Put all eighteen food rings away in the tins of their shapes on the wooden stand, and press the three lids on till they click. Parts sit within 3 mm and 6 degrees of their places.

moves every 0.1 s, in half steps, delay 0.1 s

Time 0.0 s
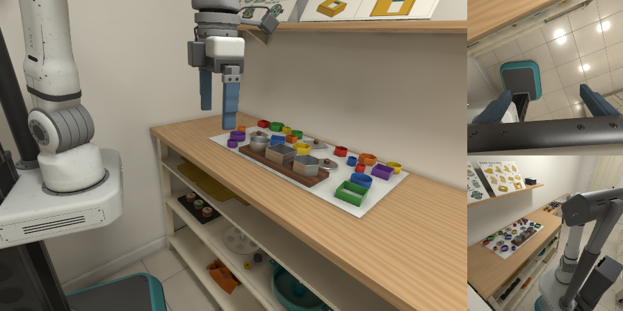C525 R492532359500600500539500408110e409457395

hold
B500500498
B500500492
B500500483
B499500472
R500500498 B499500462
B499500451
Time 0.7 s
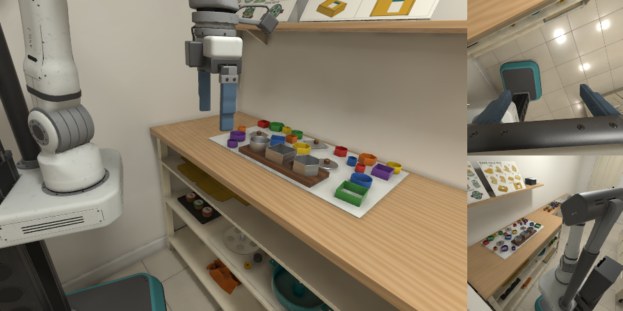C525 R491532356500600500536500407110e409457394

R500500498 B500499440
B500500431
B499499423
B499499414
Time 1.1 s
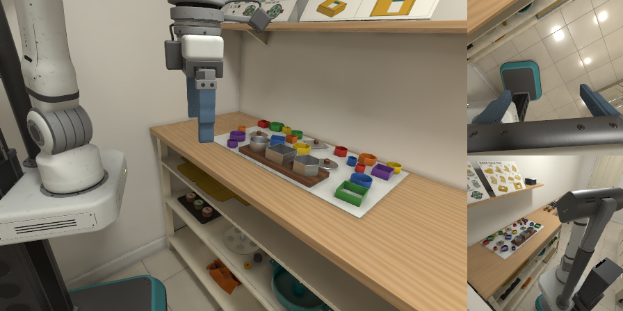C525 R485532343500600500526500403110e408457391

R498500498 B499499406
B499498399
B498499393
R498498500 B499497388
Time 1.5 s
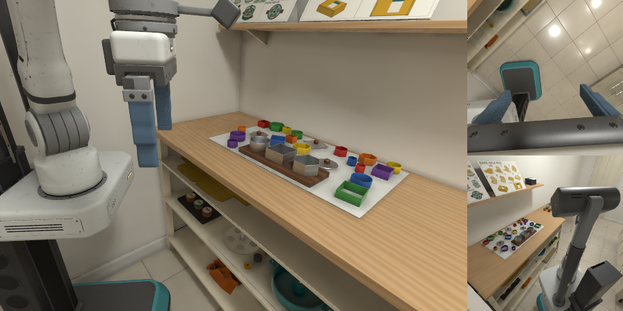C525 R475532327500600500510500401110e405457386

R500500498500502500500 B500496385
B498498383
B496498382
B499494387
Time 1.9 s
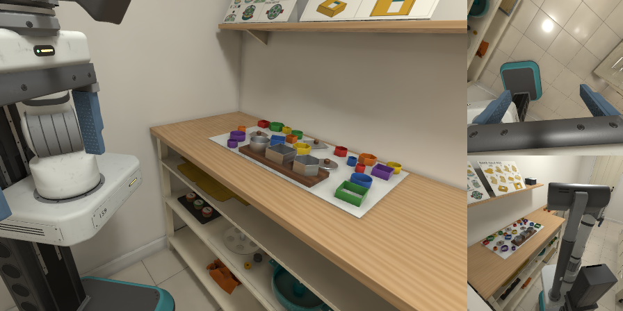C525 R452532303500600501482501402110e402457380

B499494387
B495498391
B497494394
B499490402
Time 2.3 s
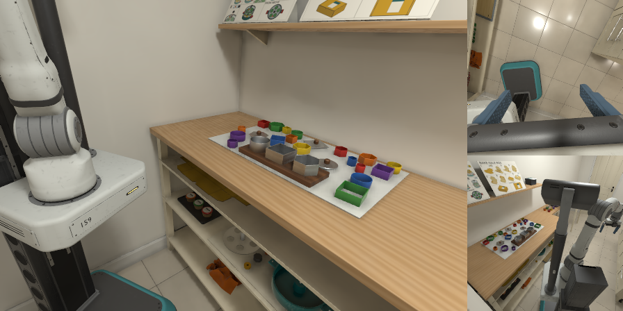C525 R424532289500600500457500410110e396457375

R505510485 B496495409
B496494410
B498490420
B496492427
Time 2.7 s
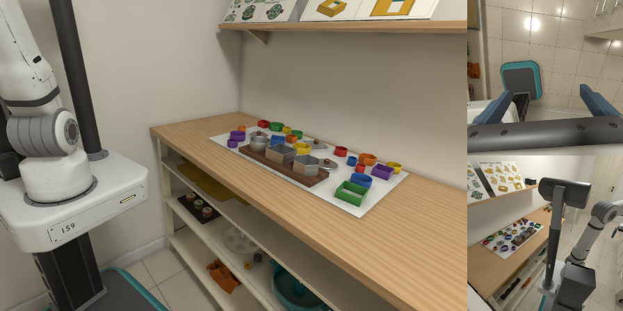C525 R401531282500600500439500421110e390457370

B494494429
B496490437
R500506490 B497490444
B496491451
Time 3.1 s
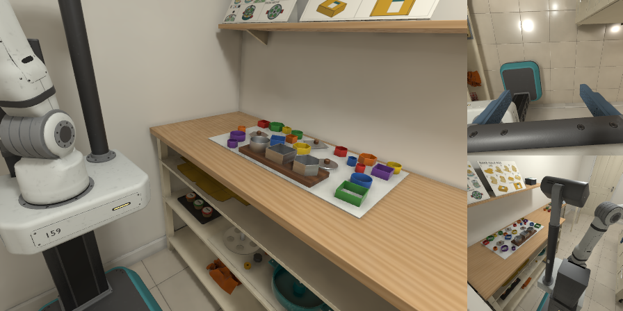C525 R380531278500600499426500433110e386457369

R502494510498498500500 B497490459
B498489468
R501504496 B499489477
B500489487
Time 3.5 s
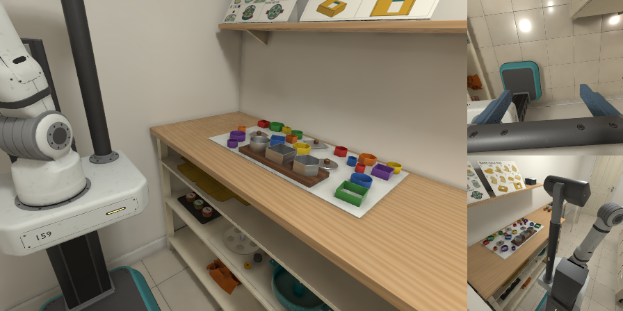C525 R369532278500600500421500439110e383457369

R504498501 B502489498
B504489508
B507489519
B509490532
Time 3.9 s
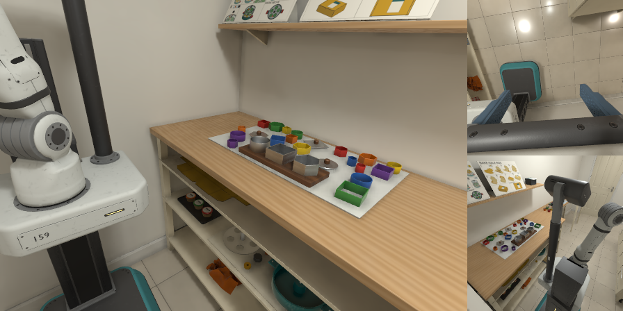C525 R368532278500600500420500440110e383457368

B511490548
R502500500 B513490559
B516491571
R502500500 B518492584
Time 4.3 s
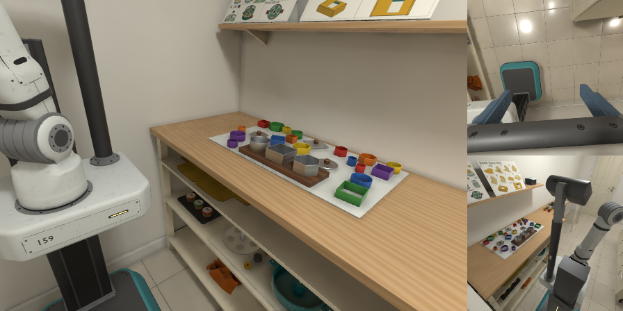C525 R375532275500600500422500437110e387457365

B520492595
R502500500 B521493604
B523495612
R502500502500498500500 B524496619
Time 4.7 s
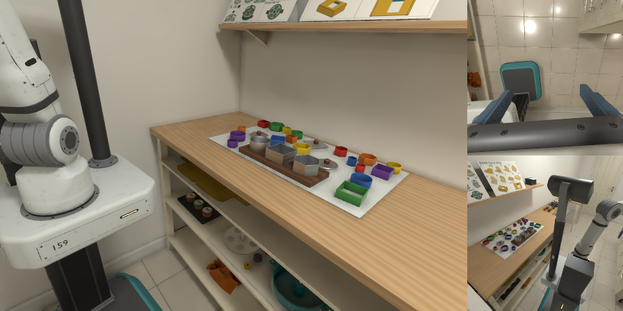C525 R399532269500600500432500427110e397457360

B525498626
B526499630
B527501634
R500500500 B528503635
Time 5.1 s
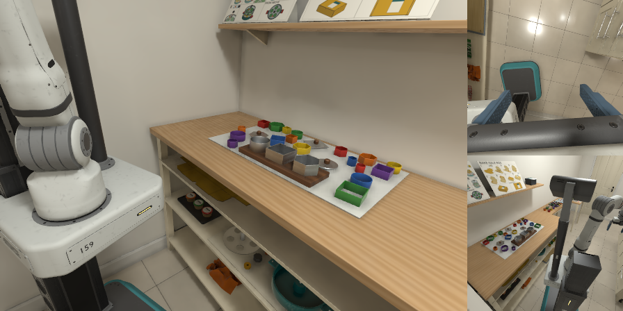C525 R428532268500600500447500415110e411457357

B528503636
B528504635
B531509632
B532510624
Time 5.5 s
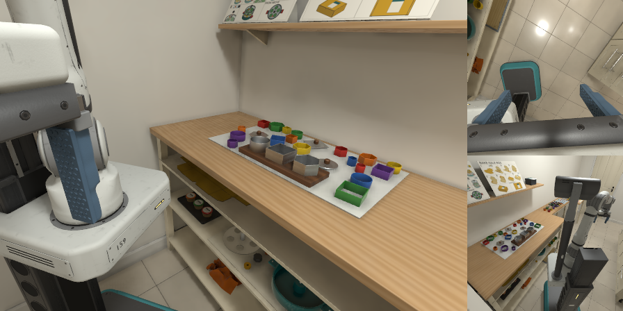C525 R472532277501600500475500403110e428457357

B528505615
B529510608
B531515591
R509500514 B527508578
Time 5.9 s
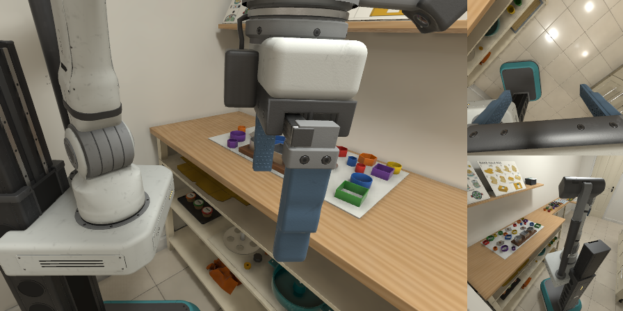C525 R514532302501600501508501400110e447457364

R485500478 B527510575
B527516564
B523512564
B521513566
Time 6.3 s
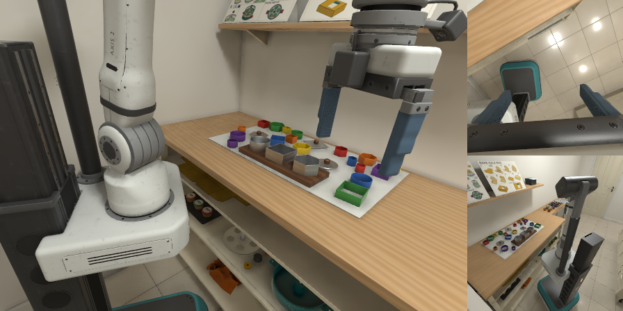C525 R543532331500600500532500405110e462457372

B521517556
B517516556
R497498495500502500500 B515515553
B515519543
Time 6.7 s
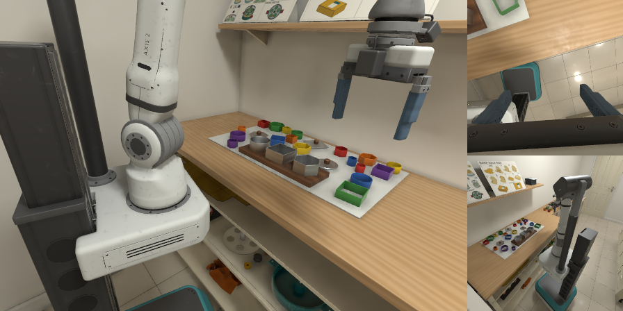C525 R560532357500600500550500413110e472457381

B512519539
B508518535
R498500488 B507521525
B506522518
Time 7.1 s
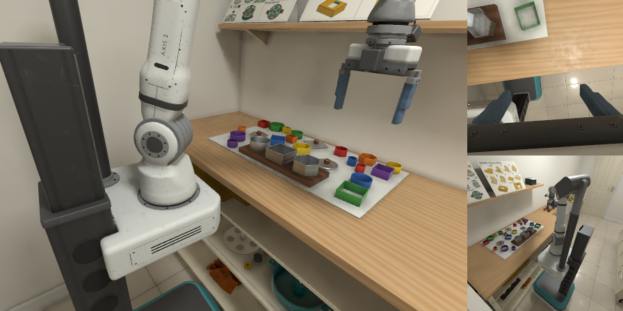C525 R568532374500600500561500420110e478457389

B503522515
B501522511
hold
hold
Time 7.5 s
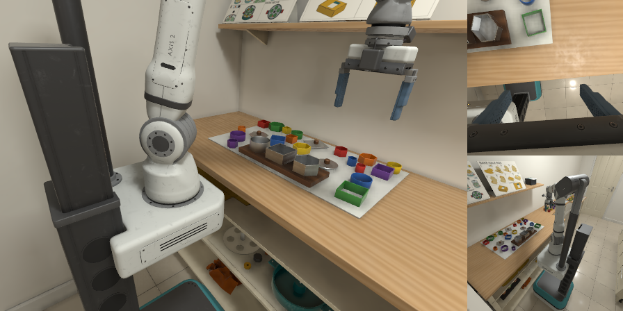C525 R571532380500600500563500423110e480457391

R500500498
hold
hold
hold
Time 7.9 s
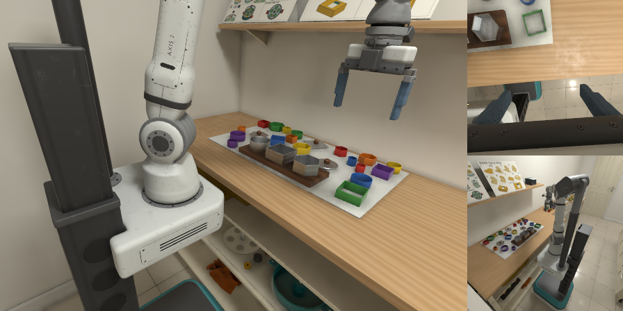C525 R570532381500600500564500423110e480457391

hold
R508516509500498500460 B500500500
R516538519500498500460
R527560531500496500460
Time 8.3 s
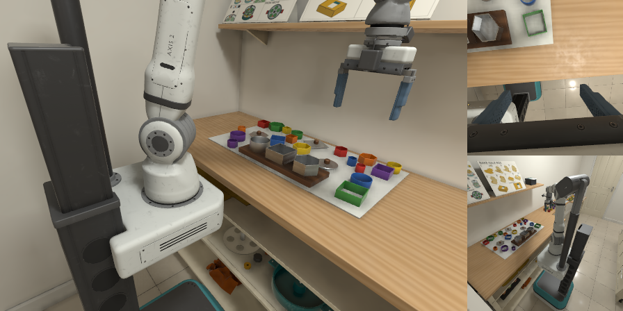C525 R571533381500600500564500423110e481457391

R532574538500494500460
R535582542500494500460
R536586544500494500460
R536586544500494500465
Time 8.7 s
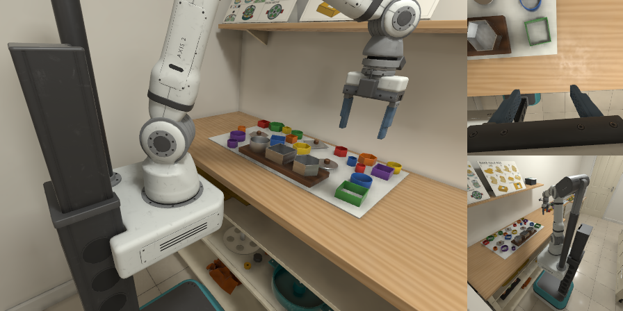C525 R578548389500600500567500426074e490459392

R535586542500494500500
R535586542502492498500
R535586542502492498500
R533586540500494500500
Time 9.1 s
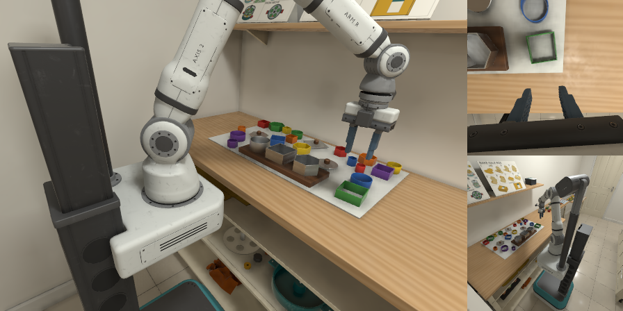C525 R585565397499600500570500428043e505464395

R532584538500494500500
R527574531
R519560523502496498500
R511544512
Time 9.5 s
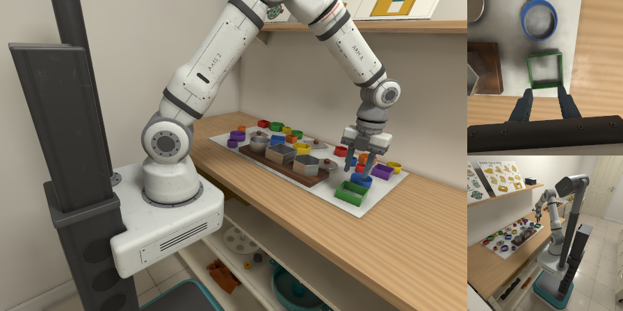C525 R592586407499600500573500432039e518473399

R503528505500498500500
R500514502
hold
hold
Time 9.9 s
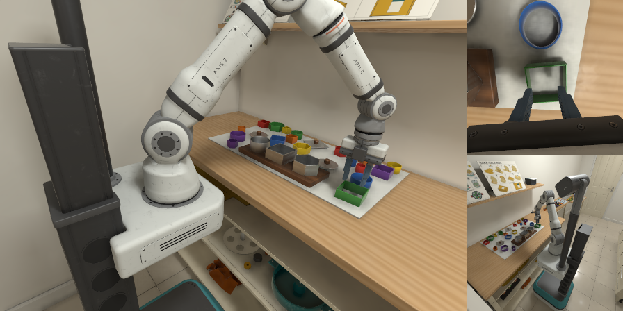C525 R594593408500600500575500433039e523476400

hold
hold
R504516497
R505532497
R506534499
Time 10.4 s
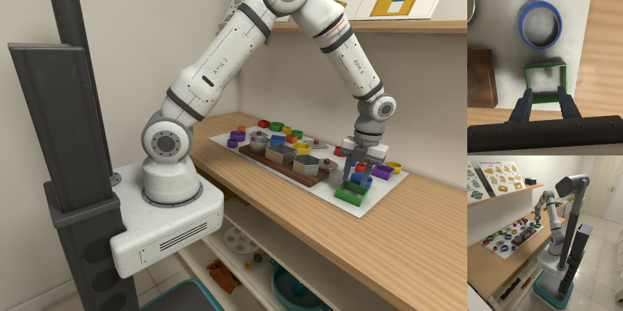C525 R594594408500600500575500433039e524476400

R502528500
R498520500
R500514500500500500513
R500508500
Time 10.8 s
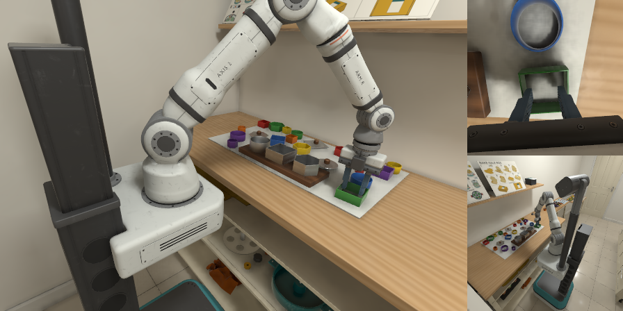C525 R595601408500600500575500433039e527479400

R500504500
hold
hold
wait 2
R500480500
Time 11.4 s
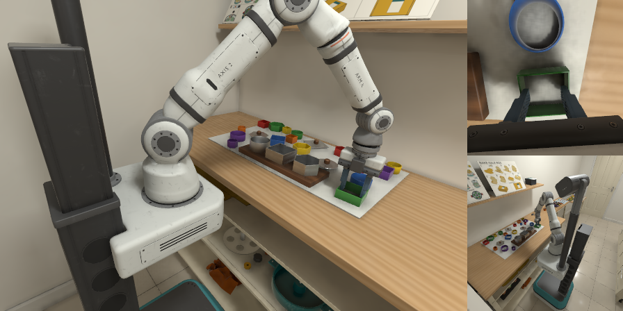C525 R595602408500600500575500433049e528480400

R496456503
R485432515500502500500
R472420532500504500500
R457430552500506500500
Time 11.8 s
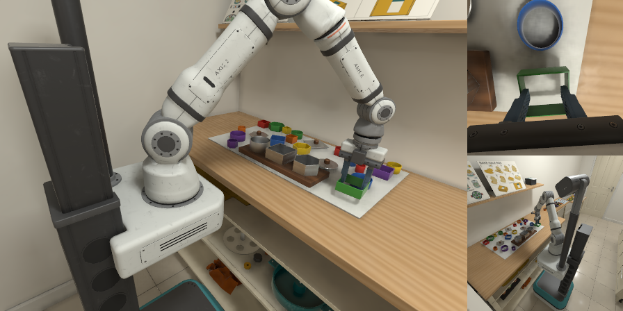C525 R594593409500600500574500433049e523476401

R444448565500506500500
R436466574500506500500
R433480579500506500500
R431490580
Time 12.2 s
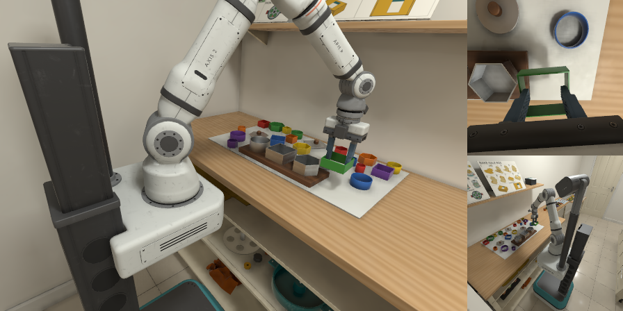C525 R582581423500600500571500430049e509468405

R433496579500504502500
R431498580502506502500
R431500580502506500500
R433500579500506500500
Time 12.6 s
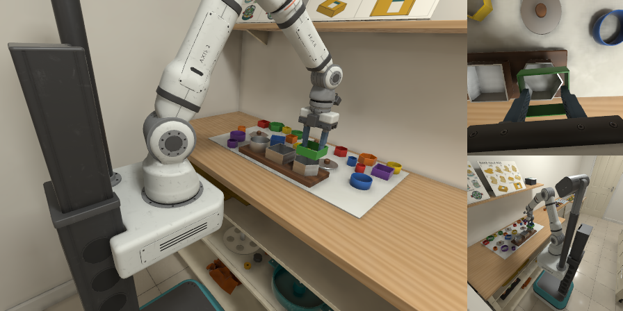C525 R567580440500600500568500427049e500464411

R434502577500506502500
R442504567
R454506552502502500500
R472512532
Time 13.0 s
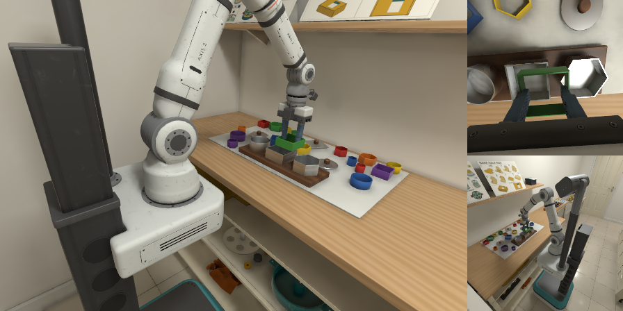C525 R553580457500600500565500424049e494463416

R489516515
R497510505
hold
hold
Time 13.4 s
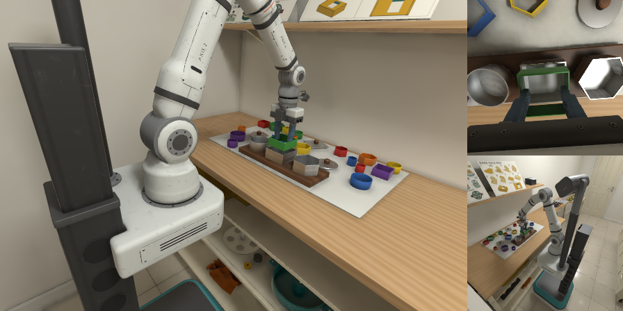C525 R549583461500600500565500424049e494463418

hold
hold
hold
R500510500
R500518500
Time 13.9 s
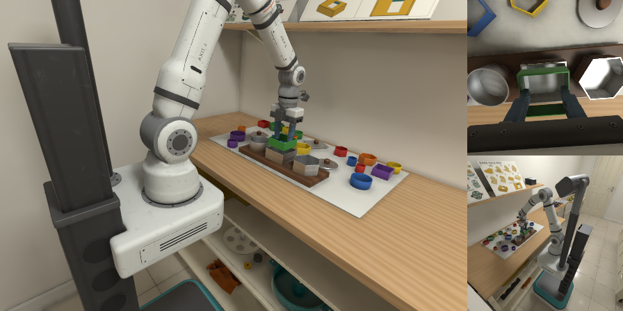C525 R549583461500600500565500424049e494463418

R500520500
R500518500
R500526500
R500534500500502500500
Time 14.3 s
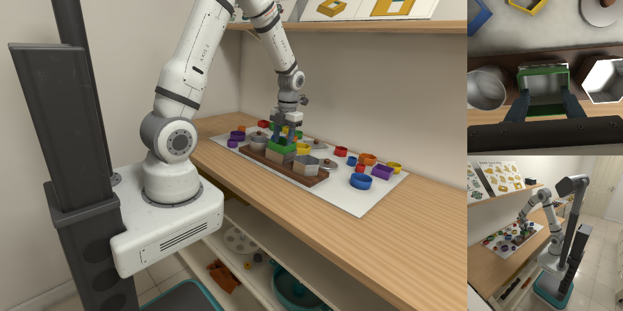C525 R549587461500600500565500424049e496465420

R500536500
R500532500500500500500
R498524498
R498516500
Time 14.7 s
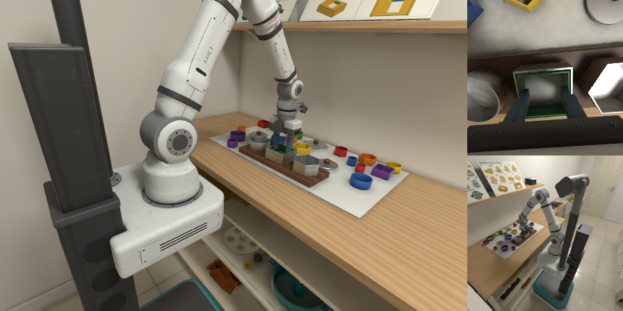C525 R549595461500600500564500424049e500467423

hold
R500502500
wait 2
R500502500500500500497
hold
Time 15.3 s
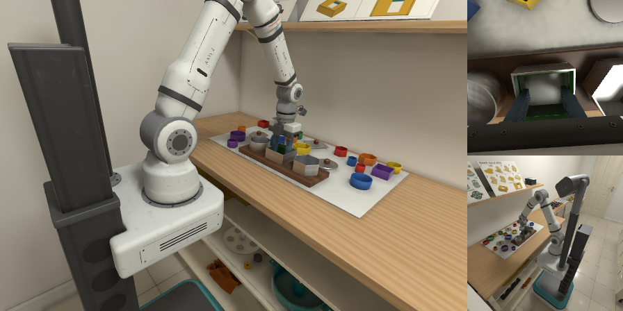C525 R549596461500600500565500424049e501468424

R500502500500500500497
hold
R500488498500500500485
R500468500
